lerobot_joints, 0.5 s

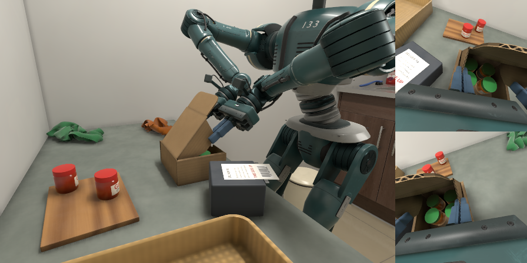R joints 108 9 -134 128 -148 84 142, 441 -66 115, 82 -3 -57, -6 -100 -3, 2. L joints 86 26 -114 129 -161 93 117, 443 76 115, 82 1 -58, 5 -100 4, 2. Torso joints 385. Base. Camera 714 607 313, -38 -88 -29, -92 40 -1
{"right_j1.pos": 107.6, "right_j2.pos": 9.2, "right_j3.pos": -133.9, "right_j4.pos": 127.7, "right_j5.pos": -148.3, "right_j6.pos": 84.2, "right_j7.pos": 141.6, "right_grip.pos": 2, "left_j1.pos": 86.0, "left_j2.pos": 26.4, "left_j3.pos": -114.3, "left_j4.pos": 128.8, "left_j5.pos": -161.2, "left_j6.pos": 93.3, "left_j7.pos": 117.0, "left_grip.pos": 2, "t1.pos": 385.2, "forward.pos": 0.0, "left.pos": 0.0, "turn_left.pos": 0.0}

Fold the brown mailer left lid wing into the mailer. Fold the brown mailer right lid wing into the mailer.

{"right_j1.pos": 107.6, "right_j2.pos": 8.6, "right_j3.pos": -133.8, "right_j4.pos": 127.5, "right_j5.pos": -148.1, "right_j6.pos": 84.5, "right_j7.pos": 140.7, "right_grip.pos": 14, "left_j1.pos": 86.2, "left_j2.pos": 26.0, "left_j3.pos": -114.4, "left_j4.pos": 128.8, "left_j5.pos": -161.0, "left_j6.pos": 93.3, "left_j7.pos": 116.4, "left_grip.pos": 0, "t1.pos": 385.3, "forward.pos": 0.2, "left.pos": 0.0, "turn_left.pos": 0.0}
